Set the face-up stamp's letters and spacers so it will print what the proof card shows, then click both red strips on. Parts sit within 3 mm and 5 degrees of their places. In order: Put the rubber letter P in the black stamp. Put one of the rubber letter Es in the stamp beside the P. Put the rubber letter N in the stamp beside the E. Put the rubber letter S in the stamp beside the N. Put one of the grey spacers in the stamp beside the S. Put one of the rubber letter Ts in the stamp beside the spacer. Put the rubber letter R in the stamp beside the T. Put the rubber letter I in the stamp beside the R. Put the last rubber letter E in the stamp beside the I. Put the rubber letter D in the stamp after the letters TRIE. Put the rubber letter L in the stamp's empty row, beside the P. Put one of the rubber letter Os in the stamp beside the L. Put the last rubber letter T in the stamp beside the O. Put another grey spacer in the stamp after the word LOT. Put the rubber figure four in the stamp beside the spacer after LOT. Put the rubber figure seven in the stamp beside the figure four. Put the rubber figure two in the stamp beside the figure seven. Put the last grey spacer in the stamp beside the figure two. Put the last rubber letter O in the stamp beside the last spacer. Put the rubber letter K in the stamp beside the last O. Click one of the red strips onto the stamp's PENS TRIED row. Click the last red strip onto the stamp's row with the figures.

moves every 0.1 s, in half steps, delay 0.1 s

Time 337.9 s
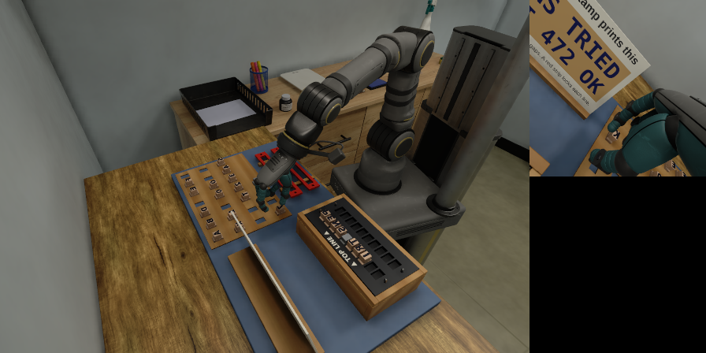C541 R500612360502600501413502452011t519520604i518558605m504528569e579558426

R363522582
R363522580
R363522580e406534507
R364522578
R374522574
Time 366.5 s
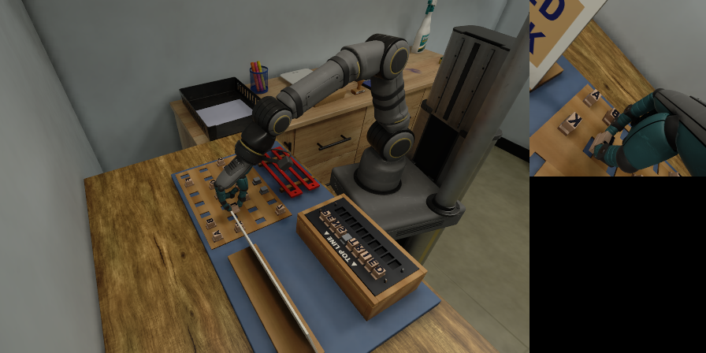C541 R483619367499600500412499453001t517526605i518551606m504528569e570560426

R636446479505500507500
R642452478505502507500
R644454478505500507500
R646456477505500505500
R646464477505500505500
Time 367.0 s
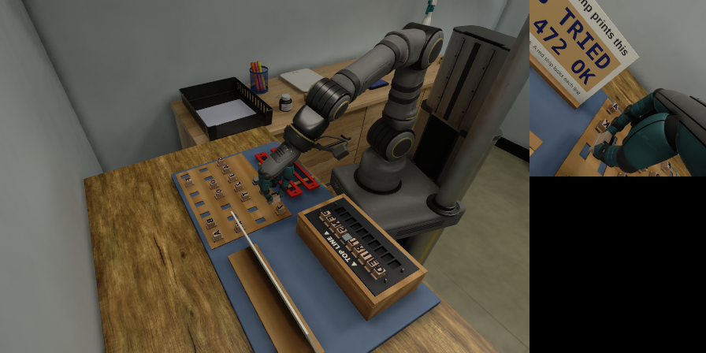C541 R509608362493600503412496454001t517526605i518551606m504528569e591557431

R646476477505500505500e591512528
R634492479505502507500
R615506484505502507500
R577520490505502505500
R544530495505500505500
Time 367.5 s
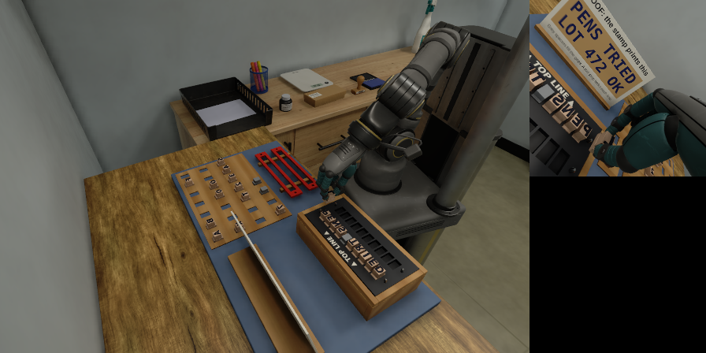C541 R535605359488599507412492454001t517526605i518551606m504528569e606559436

R516528500
R504522501
R498512502
hold
hold
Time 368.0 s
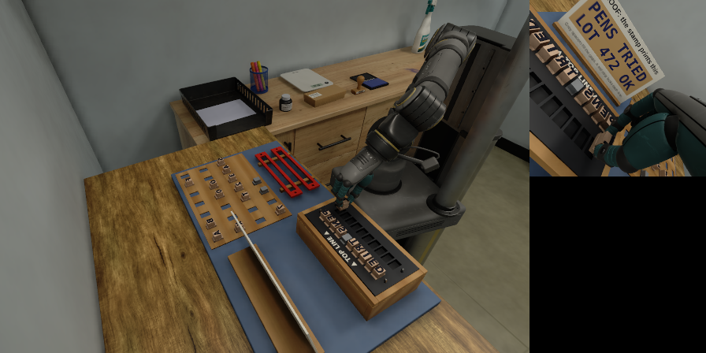C541 R539610358486599508412491454001t517526605i518551606m504528569e608559436

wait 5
R496500501
hold
hold
hold
hold
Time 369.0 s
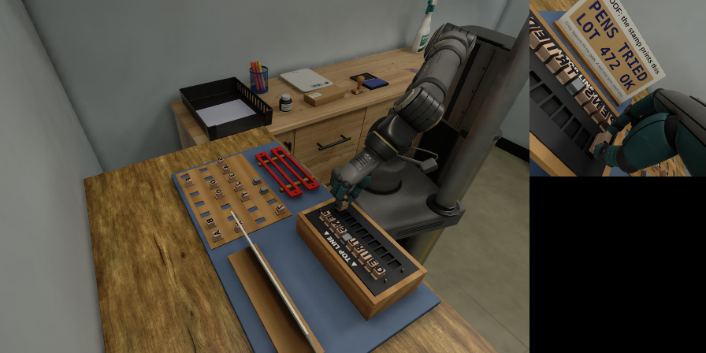C541 R538610358486599508412492454001t517526605i518551606m504528569e607559436

R498504502498502502500
R499510504499504504500
R499512504
R499512504
R498508502500500502500
R500504500500500500500
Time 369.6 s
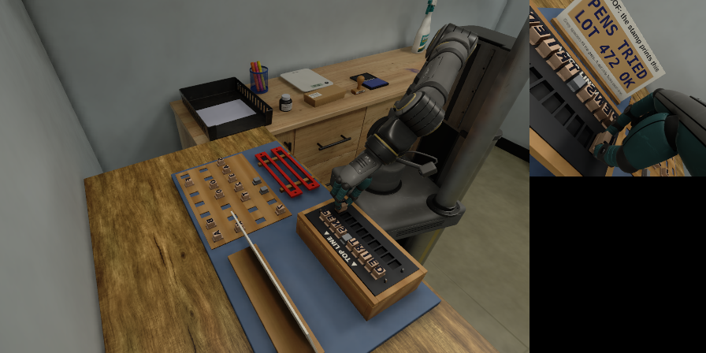C541 R538612359484598508411490455001t517526605i518551606m504528569e608560436

R498504500495500493500
R496504501492500485500
R492508503486500478500
R491510505486500478500
R491508505489500481500
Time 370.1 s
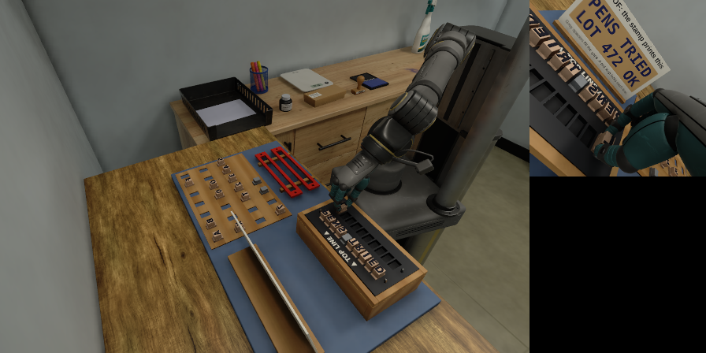C541 R538613359493600503411495456001t517526605i518551606m504528569e607559436

hold
R496502503
hold
hold
hold
Rt505491500i500508500
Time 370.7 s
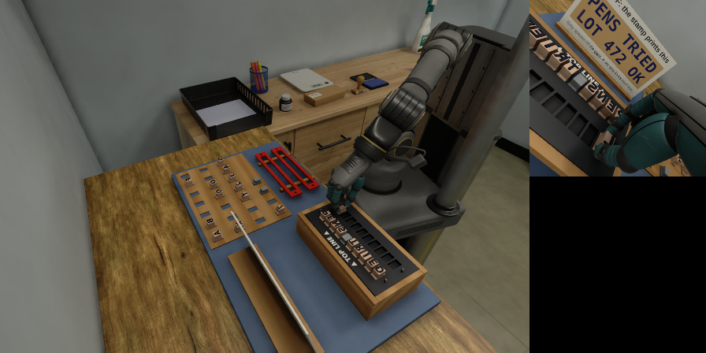C541 R538614359498600500410498456001t517526605i518551606m504528569e606559437

Rt507486499i500513500
Rt509483498i499513499
Rt502494500i500507500
Rt497503501i500498500
Rt494507501i501494500
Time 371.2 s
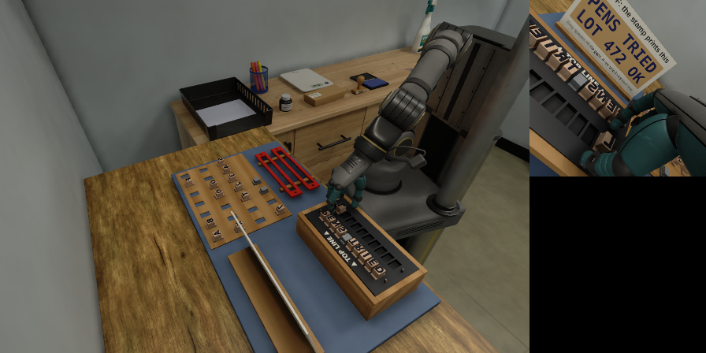C541 R538614359498600500410498456019t524514604i517563606m504528569e606559437

Rt496506500i500494500
Rt497504500i500497500
hold
hold
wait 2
R494484503
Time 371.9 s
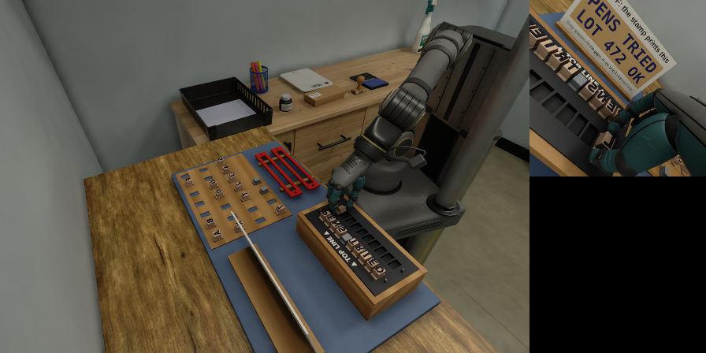C541 R538614359498600500410498456010t519520605i518557606m504528569e606559437

R487470506
R458464517
R425472528
R395490541500498500500
R378504547
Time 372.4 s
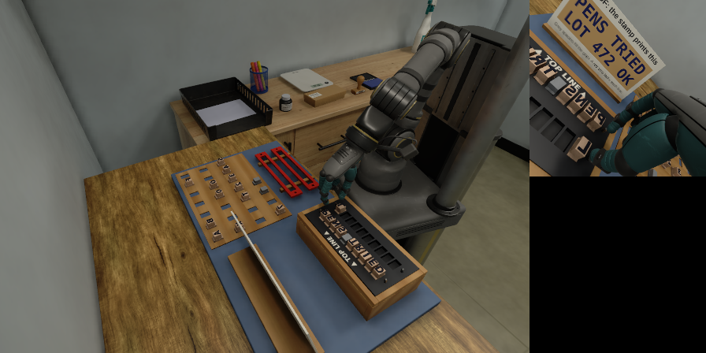C541 R529609362498600500410498456010t519520605i518557606m504528569e603558436

R370516551500498500500
R368522551500498500500
R366524551
R367526553500498498500
R369524553
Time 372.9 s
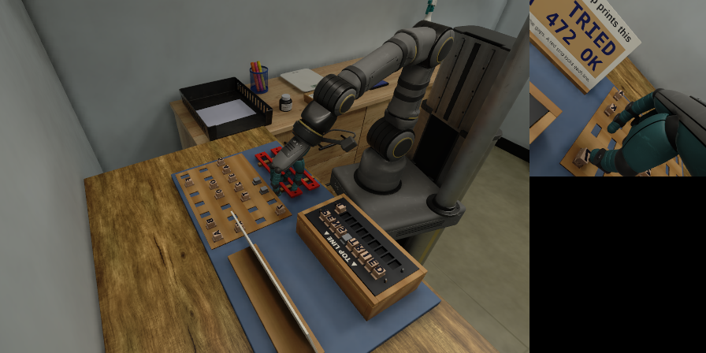C541 R507612370499600500411499454010t519520605i518557606m504528569e593557433

R369526553500498500500
R368526551
R370526551500498500500
R380526547
R393526543498498500500
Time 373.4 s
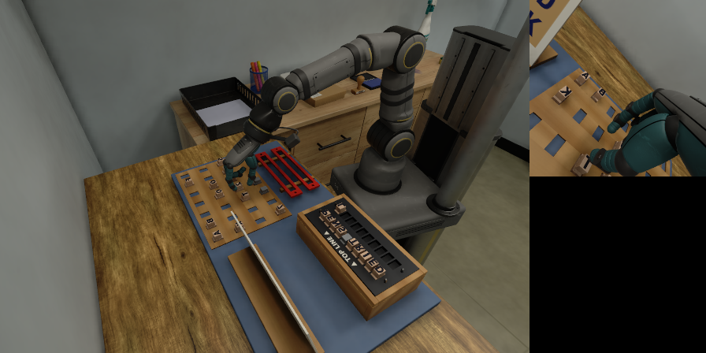C541 R479618381500600500412500453010t519520605i518557606m504528569e572559428

R422528532
R450530520500498500500
R475526510
R490520504
R496510503
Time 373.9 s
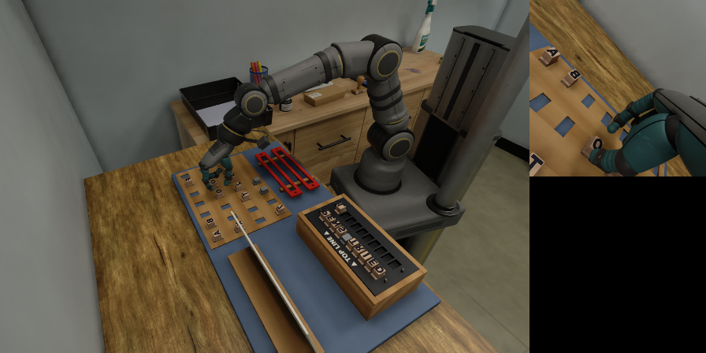C541 R469623385501600500412501452010t519520605i518557606m504528569e563562427

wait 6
R500500500
hold
hold
R500516502500502500500
R500530502500506500500
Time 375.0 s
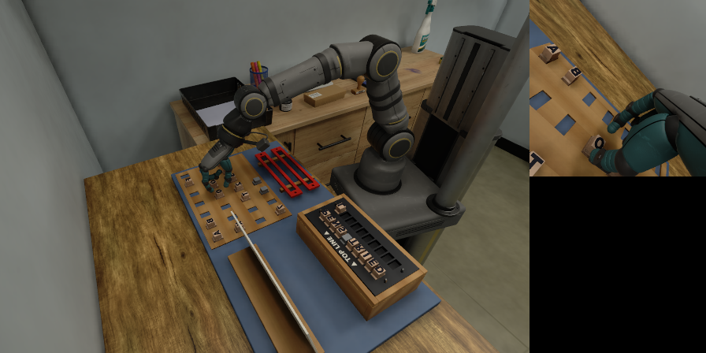C541 R469624385500600500412500452010t519520605i518557606m504528569e563562427

R500532502
hold
hold
hold
hold
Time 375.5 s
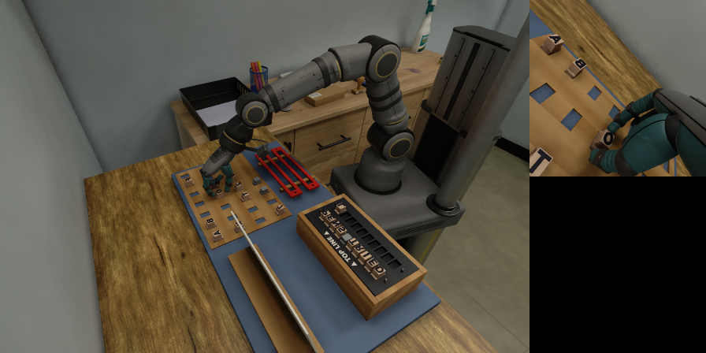C541 R469628385500600500411500454010t519520605i518557606m504528569e562563426

Rt500507500i500495500
Ri500494500
hold
hold
Ri500497499
Rt500502500i500496499
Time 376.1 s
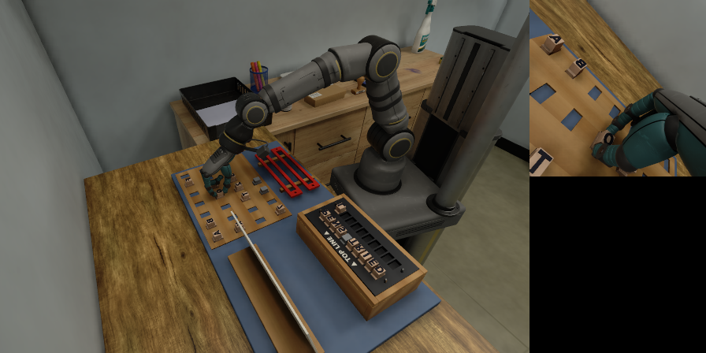C541 R469628385500600500411500454002t519526605i518553606m504528569e562563426

Rt499503499i500495498
Ri500494498
Rt499504498
Rt500505498
hold
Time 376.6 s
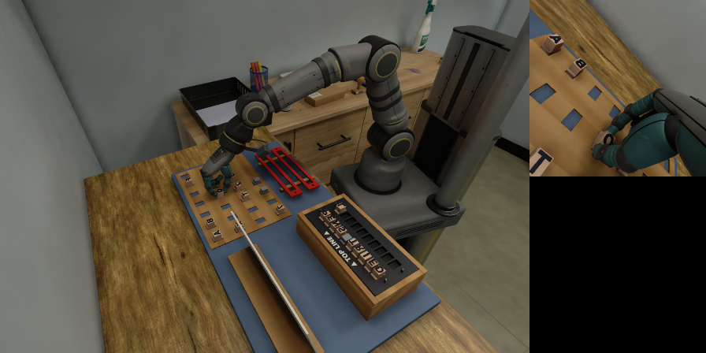C541 R469628385500600500411500454001t518526605i518551605m504528569e562563426

hold
R500482502
R502464500
R519440493500500502500
R542428481501500504500
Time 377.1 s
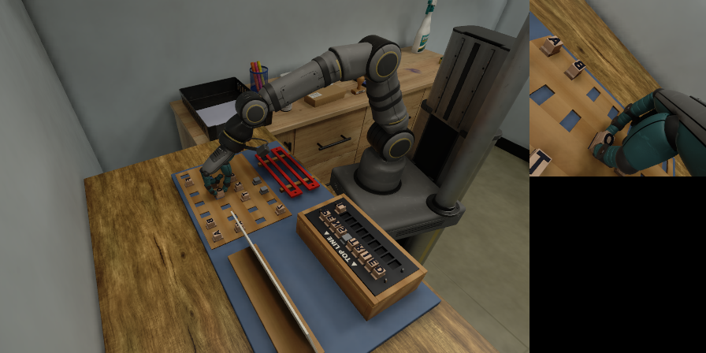C541 R469625385500600500411500454001t518526604i518551605m504528569e563562426

R574432468503500506500
R601444458503500506500
R618458449503500506500
R625464446503500506500
R627468446503500506500
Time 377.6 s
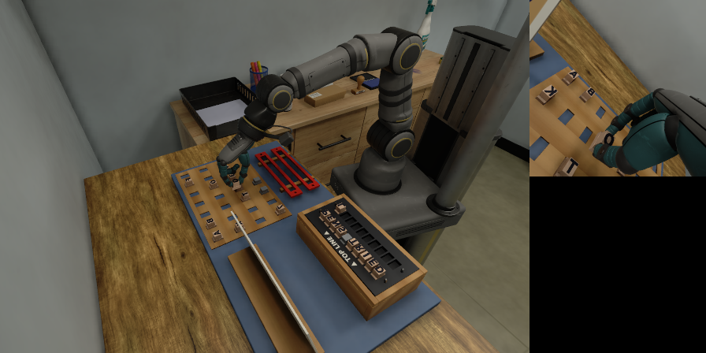C541 R485614378496600502411497454001t518526604i518551605m504528569e579557429

R627468446505500503500
R627468446505500503500
R627468446505500503500
R627470446503500506500
R629472446503500506500
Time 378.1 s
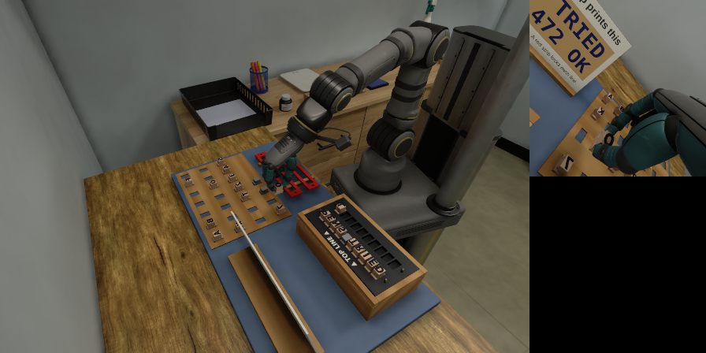C541 R510608367493600504411495454001t518526604i518551605m504528569e594557434

R629480446503500506500
R627488446505500505500
R616502452
R597512459505500503500
R567522473503500504500
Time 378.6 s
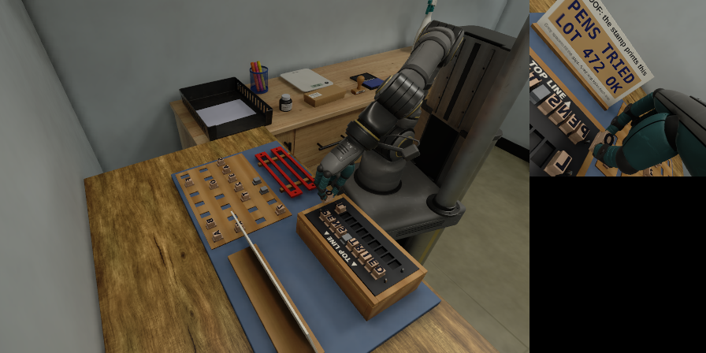C541 R534605357488599506411493454001t518526604i518551605m504528569e602558436

R534528487503500506500
R514528496
R502520500
hold
hold
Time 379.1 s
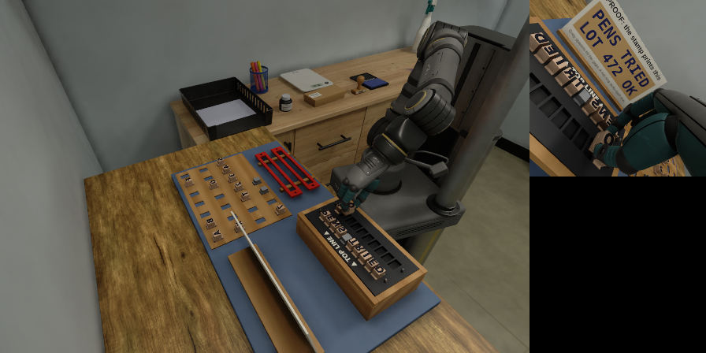C541 R541610355486599508412491454001t518526604i518551605m504528569e602558436

hold
hold
hold
hold
R496500503
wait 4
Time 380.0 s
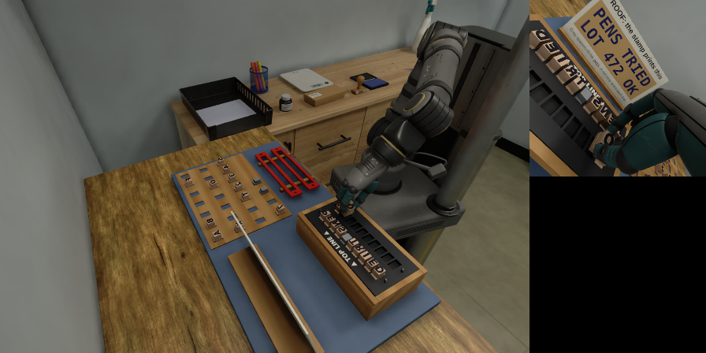C541 R540610355486599508412491454001t518526604i518551605m504528569e602558436

R496506503502504498500
R494510503503506495500
R494514503
R496512501503502495500
hold
R500504500500500498500
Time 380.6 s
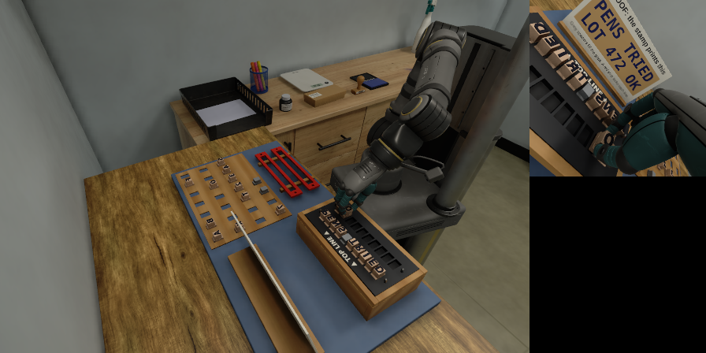C541 R540612355488599510410494456001t518526604i518551605m504528569e601558435

R500502500495500493500
R496504503490500485500
R493508505486500478500
R489510506486500476500
R491508505489500481500
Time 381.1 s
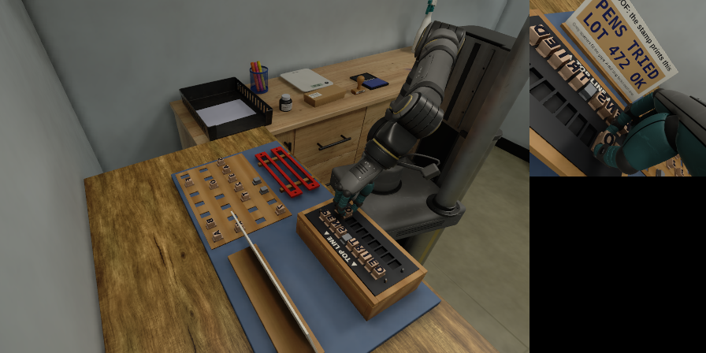C541 R540613355496600506410499456001t518526604i518551605m504528569e601558435

hold
hold
hold
hold
Rt503495500i500507500
Rt505490499i500512499
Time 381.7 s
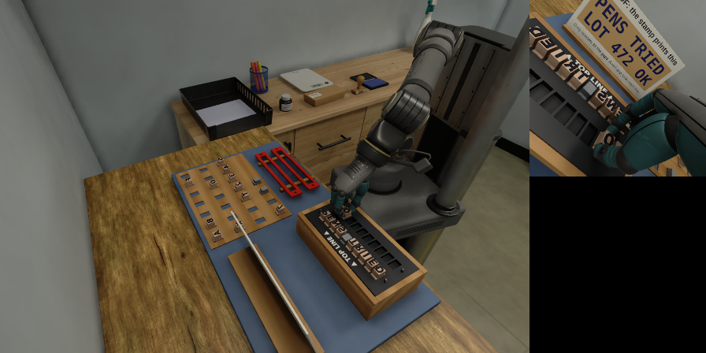C541 R539614355502600502410503456001t518526604i518551605m504528569e600558436

Rt507487499i500512498
Rt503494500i500507500
Rt498500501i500499501
Rt496505501i500495502
Ri499489501
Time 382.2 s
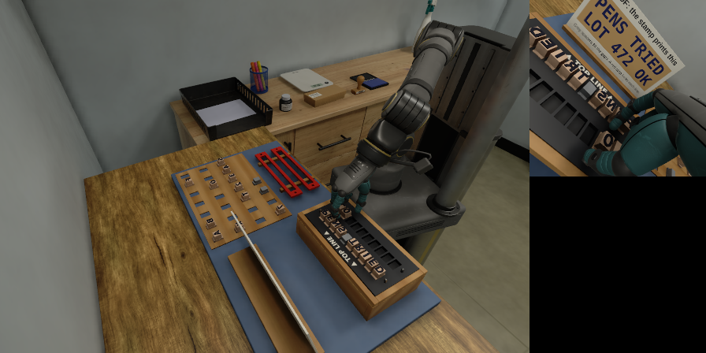C541 R539614355502600502410503456015t522517604i518561605m504528569e600558436

Rt498503500i500496501
Ri499500500
Ri500504500
Rt499500500
hold
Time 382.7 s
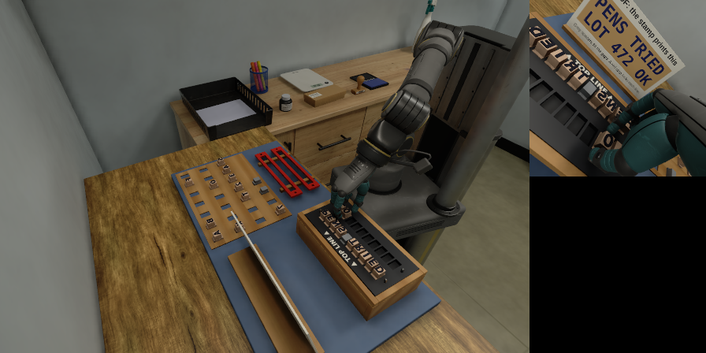C541 R539614355502600502410503456009t520520604i517557606m504528569e600558436

hold
R496484503
R489470506
R463464520
R433470535500498500500
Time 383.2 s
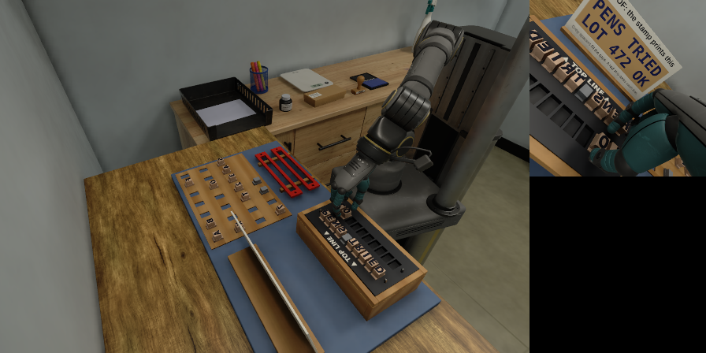C541 R538611356502600502410503456010t519520604i518558606m504528569e600558436

R402486550
R386500558498498500500
R378516561498498502500
R376524564498498502500
R376530564
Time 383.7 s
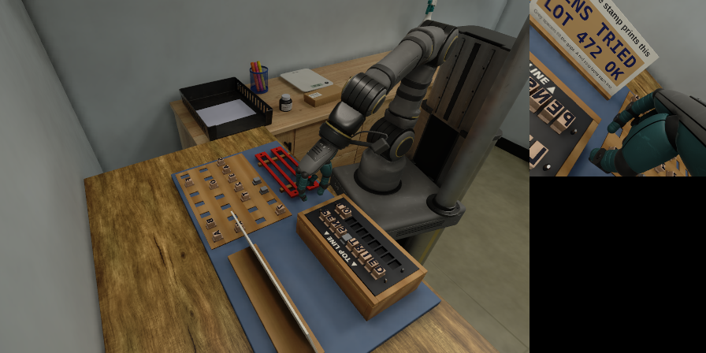C541 R518611366502600501411502455010t519520604i518558606m504528569e595557435

R376532564498498502500
R378534561498498502500
R380534561498496502500
R390532558
R403532552
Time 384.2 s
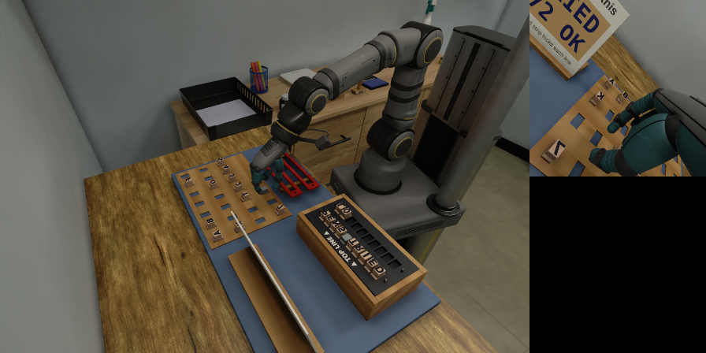C541 R495617377501600501412501453010t519520604i518558606m504528569e583557430

R429534537498498502500
R455534525498498502500
R478528512
R491520505
R496512503
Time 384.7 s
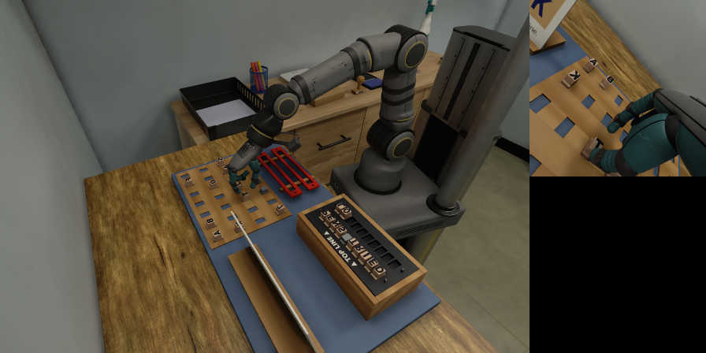C541 R485623382500600500412500452010t519520604i518558606m504528569e576558429

hold
hold
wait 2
R498514502
R498528502
R498530502
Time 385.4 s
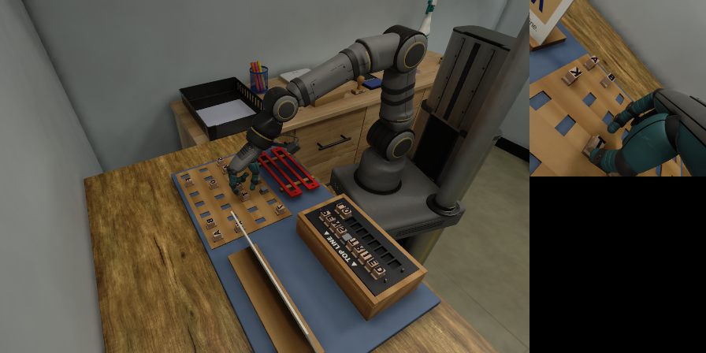C541 R485624382500600500412500452010t519520604i518558606m504528569e576558428

hold
hold
hold
R498500502500498500500
hold
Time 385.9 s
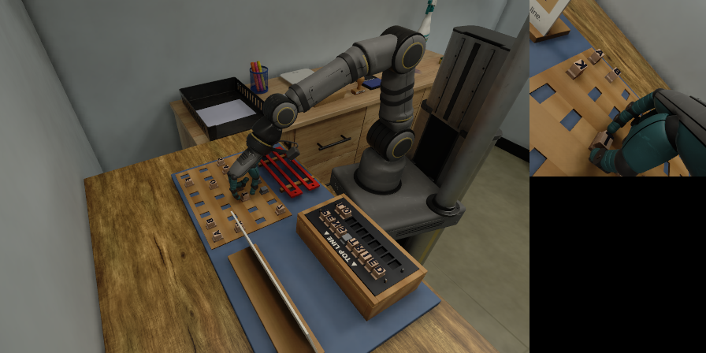C541 R485628383500600500412500452010t519520604i518558606m504528569e575558428

hold
R500500500500500500500
hold
hold
hold
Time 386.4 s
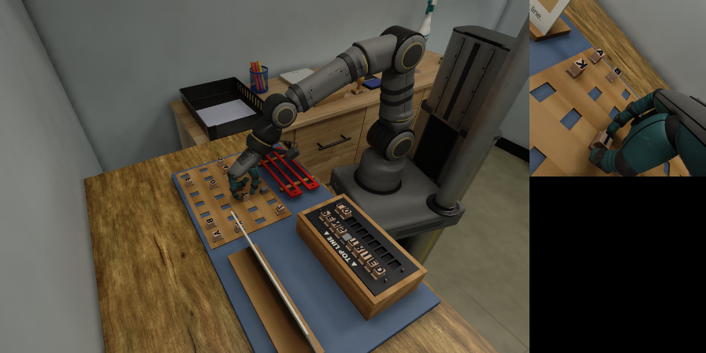C541 R485628383500600500413500451010t519520604i518558606m504528569e575558428

Rt500505500i500494499
Rt500506500
Ri500494500
hold
hold
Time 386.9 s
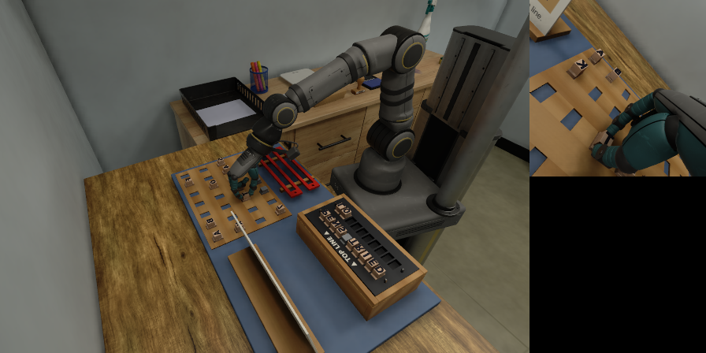C541 R485628383500600500413500451002t519525605i518552606m504528569e575558428

Rt499503500i500497499
Rt499504500
Rt498505500i501496498
Rt499506500
Rt499506499i500496499
Rt500506498i499495499
